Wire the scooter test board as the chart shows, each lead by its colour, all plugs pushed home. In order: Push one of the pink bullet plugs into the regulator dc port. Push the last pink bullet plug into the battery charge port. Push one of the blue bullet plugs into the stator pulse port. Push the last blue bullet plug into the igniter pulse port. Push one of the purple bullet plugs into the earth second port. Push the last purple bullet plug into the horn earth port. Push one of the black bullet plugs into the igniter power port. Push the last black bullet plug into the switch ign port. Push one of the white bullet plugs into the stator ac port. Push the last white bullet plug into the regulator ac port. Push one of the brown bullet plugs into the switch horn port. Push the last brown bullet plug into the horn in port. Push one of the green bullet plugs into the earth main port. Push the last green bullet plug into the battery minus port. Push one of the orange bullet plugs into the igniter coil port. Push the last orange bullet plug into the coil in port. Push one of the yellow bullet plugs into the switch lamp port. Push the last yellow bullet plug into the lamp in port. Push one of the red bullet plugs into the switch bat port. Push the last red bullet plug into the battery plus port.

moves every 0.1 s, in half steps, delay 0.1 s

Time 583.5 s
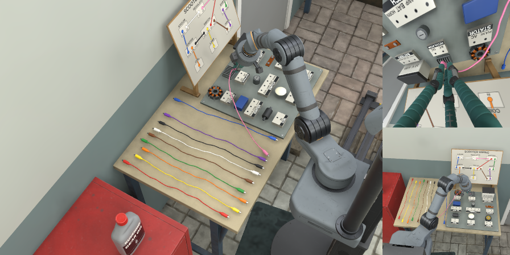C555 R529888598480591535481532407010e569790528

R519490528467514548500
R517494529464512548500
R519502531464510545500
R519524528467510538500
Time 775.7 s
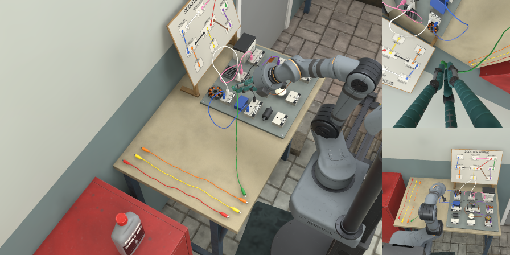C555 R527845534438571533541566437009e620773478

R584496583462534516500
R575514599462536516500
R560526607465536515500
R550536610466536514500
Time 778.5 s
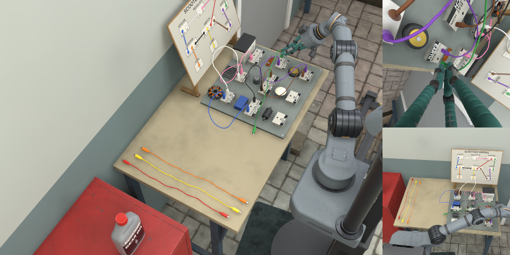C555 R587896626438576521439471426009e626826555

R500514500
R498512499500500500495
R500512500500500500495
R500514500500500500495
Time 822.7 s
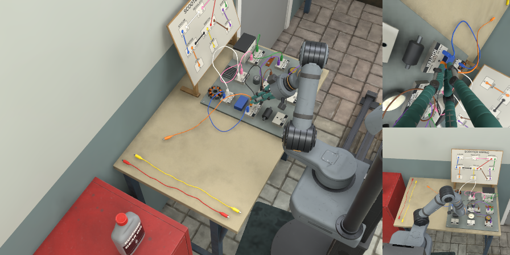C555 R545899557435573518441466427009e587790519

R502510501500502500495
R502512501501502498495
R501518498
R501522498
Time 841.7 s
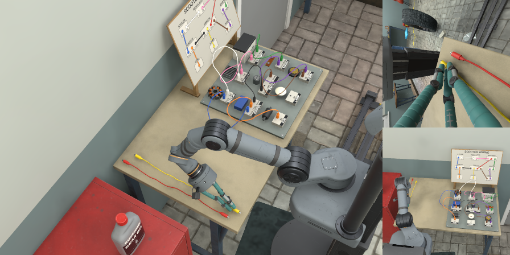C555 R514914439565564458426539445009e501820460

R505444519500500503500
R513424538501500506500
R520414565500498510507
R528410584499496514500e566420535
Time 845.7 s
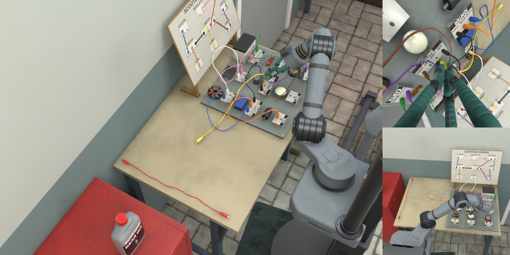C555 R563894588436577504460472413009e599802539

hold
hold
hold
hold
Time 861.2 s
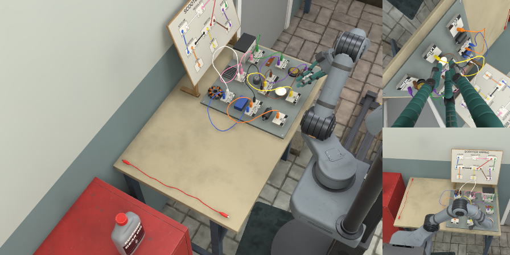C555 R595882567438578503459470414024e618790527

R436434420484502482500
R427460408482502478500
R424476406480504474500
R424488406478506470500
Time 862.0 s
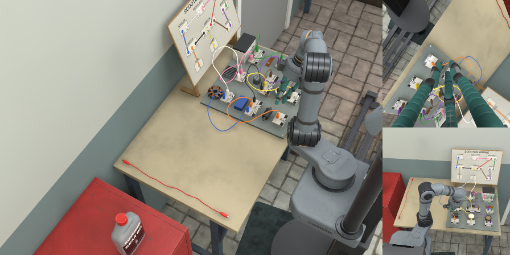C555 R568867533470595487441471425024e582772489

R424498406484506466500e439500445
R426498407485508467500
R426498407486508466500
R427498408486508466500
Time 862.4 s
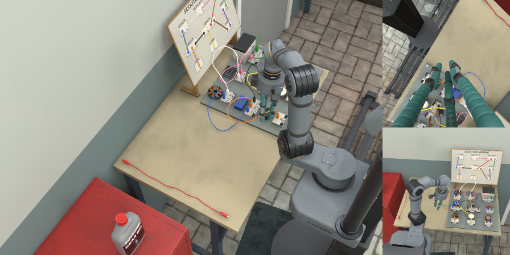C555 R549866510497597477429481432024e569772476

R427500408489508466500
R425504409491508467500
R424510406491508467500
R427518408492506465500
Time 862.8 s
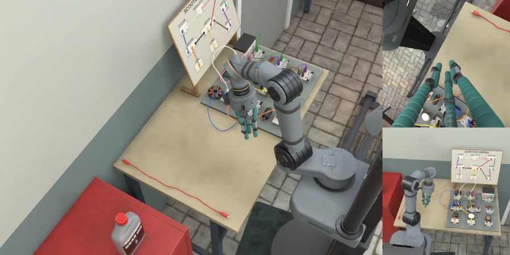C555 R533867490521593469422497437024e555774472

R428526411492506465500
R428536414494508467500
R431546416494508467500
R434556419495506468500
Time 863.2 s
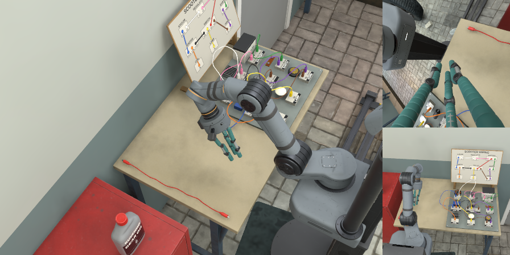C555 R517873470545582464421516441024e533784471

R436564420497504469500
R436572420497504475500
R437580421498504480500
R446582426498504486500
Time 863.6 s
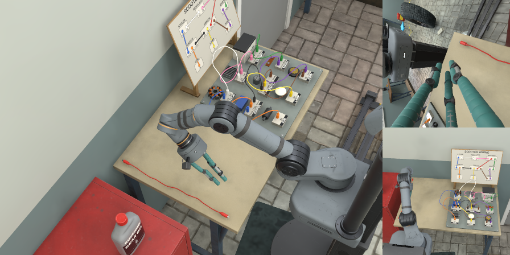C555 R503887452562568461426534442024e509805467

R456580434499504492500
R472566452
R487550472
R496532486
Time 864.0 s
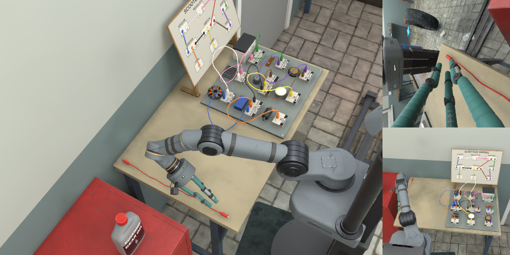C555 R495903439567563461429540442024e498827460

R501520496
R502510501
hold
R499500502
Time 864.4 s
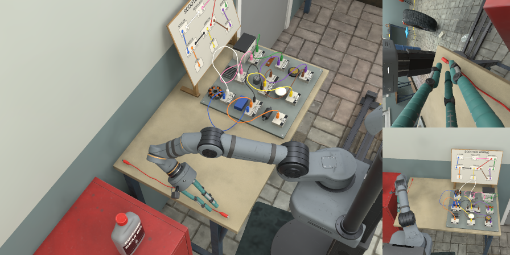C555 R496907438565564460427538443024e497829459

R500500500500500500500
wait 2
R512506494
R523512488
R528516484500502500500
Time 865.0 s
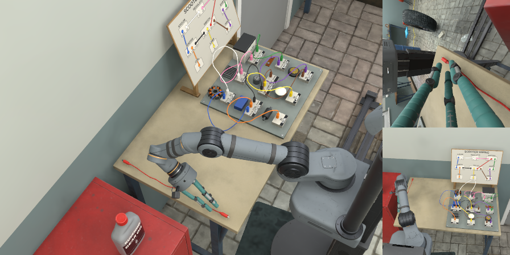C555 R497908437565564460427538443024e497828458

R528520484
R519520489
R509514495
R504510498
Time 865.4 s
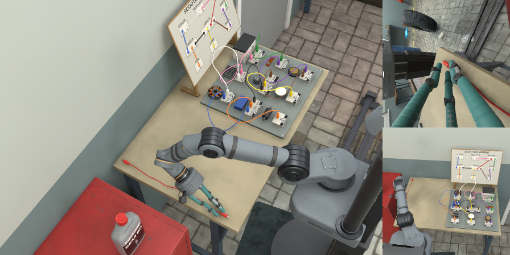C555 R502911434565564459427538443024e498826456

R501508498500500500496
R500508500
R500510500
R500508497499500502488
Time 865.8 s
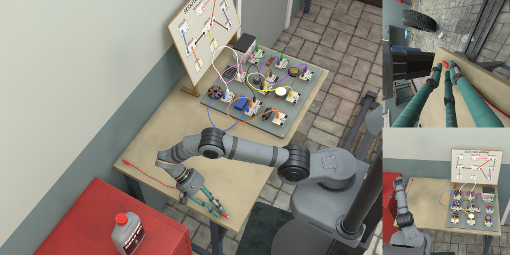C555 R503913434565564459427539444020e498827456

R500510497
hold
hold
hold
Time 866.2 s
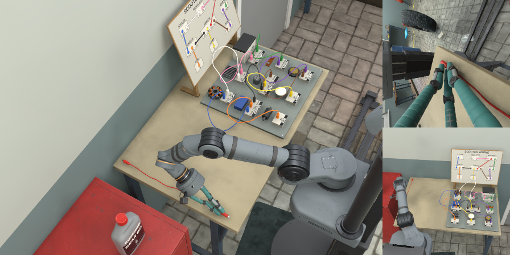C555 R503914435565564459427539444009e498827456

hold
R498490496
R500472500
R506444518e519454505
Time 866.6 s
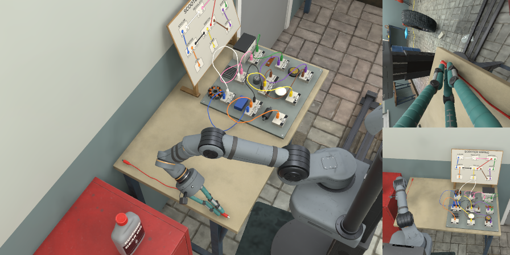C555 R503912434565564459427538444009e498826456

R514424540502500504500
R524412563504500508500
R532410582503498513500
R537414591505498517500
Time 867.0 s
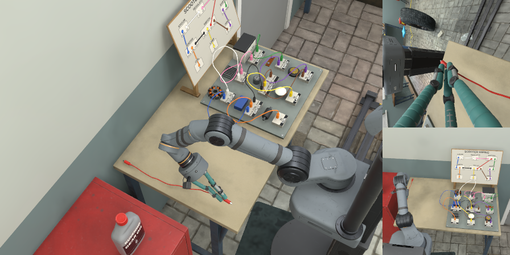C555 R506895444561569461425535444009e505812459

R538418593506498521500
R538424593508496525500
R539434595510496529500
R541444599512496530500
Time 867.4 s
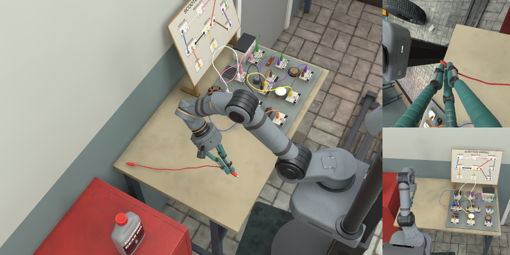C555 R515878464547581465420523445009e523790467

R542450601512496530500
R542460604513494528500
R543470606513494528500
R543480609513496528500e567480510
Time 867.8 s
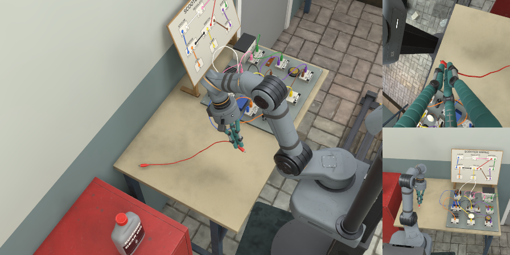C555 R524868486527593475418508444009e543778469

R545488610515496530500e558486511
R543494609515496530500
R545498610516496531500
R545502610517496529500
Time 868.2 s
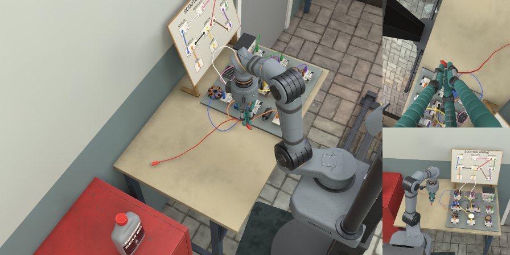C555 R533866510504599484419494442009e557774473

R545502610517496529500
R543502609517494529500
R543502609517496529500
R543502612517496529500
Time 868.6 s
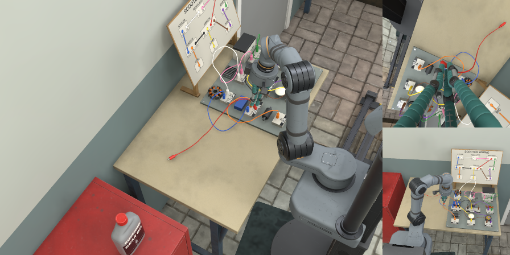C555 R542867531485599495423485438009e567773481

R543502609519496531500
R543504609519496531500
R542504611520498529500
R541508612520498529500
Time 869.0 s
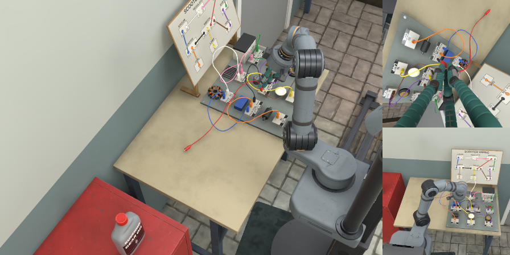C555 R552867555463593506430477433009e577775496

R542516614519498528500
R542532614517498524500
R537548607515498520500
R529572585512500514500
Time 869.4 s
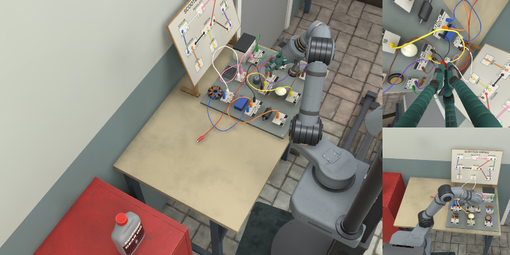C555 R562872579446582516436472428009e590783517

R519588559508502509500
R508580532
R500560513
R497540503
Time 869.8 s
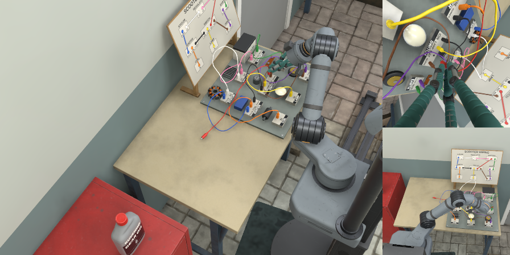C555 R567890594440577520439472426009e599796533

R496524499502500501500
R496512499
hold
hold
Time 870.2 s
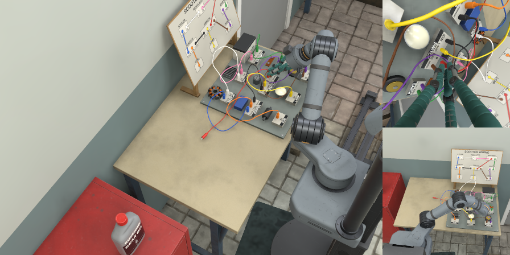C555 R567894594439577521439472426009e599800535

R500500500
hold
hold
hold
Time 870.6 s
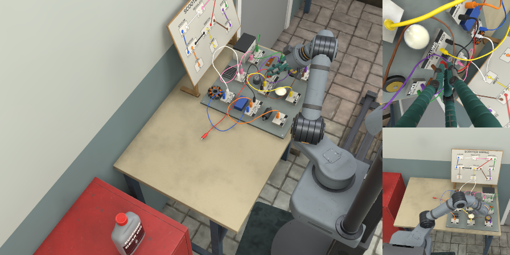C555 R567894594439577521439472426009e599800535

hold
hold
hold
hold
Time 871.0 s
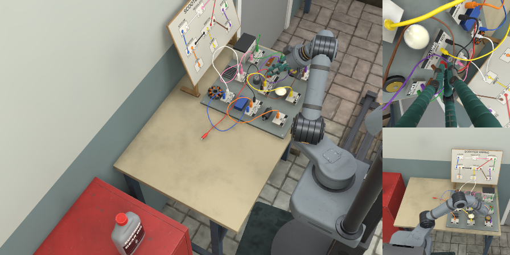C555 R567894594439577521439472426009e599800535

hold
R503510500500500503500e502514501
R503518500499500504500
R502520501499500504500
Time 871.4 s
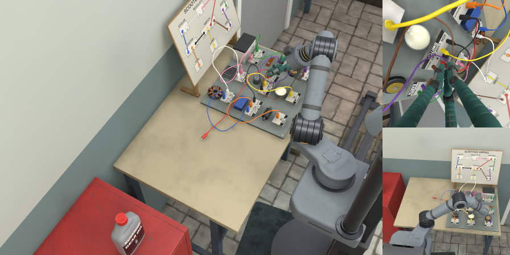C555 R567896594438576521439471426009e599801535

R503518503
R503514500
R502512501500502500495
R500512500500502500495
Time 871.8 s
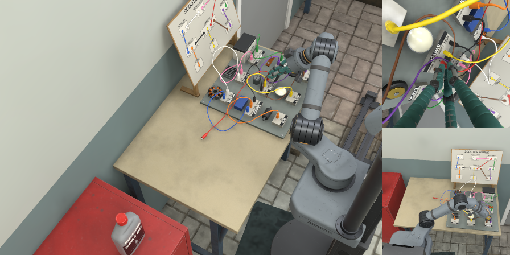C555 R567899594437575520440470426009e601804537

R500514500500500500495
R503520500
R503524500
R503526500
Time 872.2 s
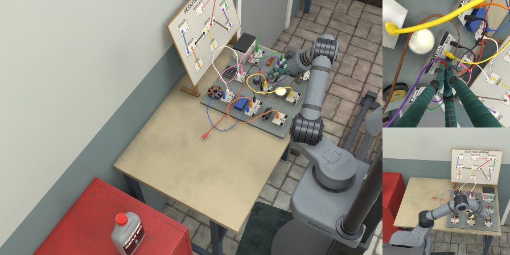C555 R567901594436574521440469426008e601806538

R503526500
hold
R501516498
R500510500
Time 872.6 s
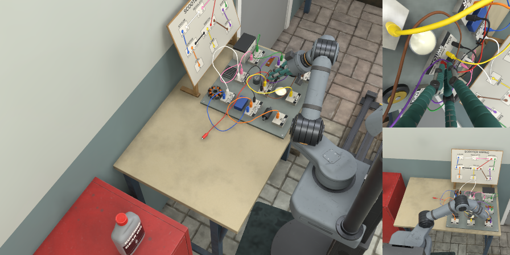C555 R567902594435573522440469426008e602807538

R498502499
R498500499
hold
hold
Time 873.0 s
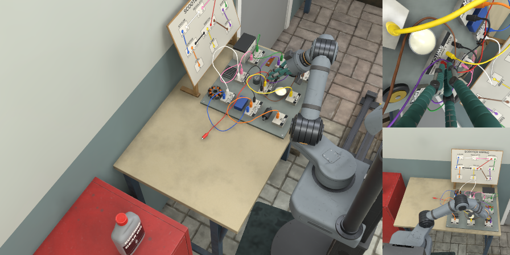C555 R567902594437575521440470426008e601806538

R498500499498500499511
hold
R500500500
hold
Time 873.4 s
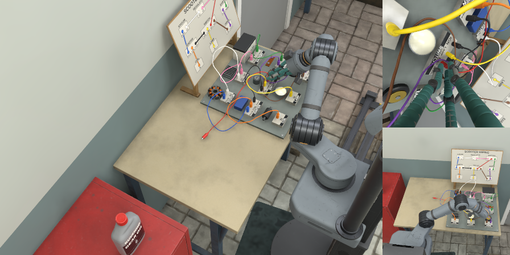C555 R567902594437575520440469426018e601806538

hold
hold
R508490496
R518474494
R523446488499500502500
